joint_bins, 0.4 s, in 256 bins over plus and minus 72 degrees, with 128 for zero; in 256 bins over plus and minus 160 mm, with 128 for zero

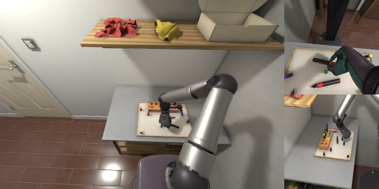R joints 27 63 39 101 -49 64 -111, 417 -41 74, 16 -43 -89, -90 31 -31, 5, tips 15 33 124, 16 61 125, 7 44 66, -10 41 60, -21 41 54. Torso joints 786. Base. Camera 21 155 868, 65 2 -76, 3 -100 0

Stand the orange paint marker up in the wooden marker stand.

136 112 130 143 120 83 155 0 129 131 127 129 125 127 128 128 127 128 128 126 127 128 127 128 128 128 128
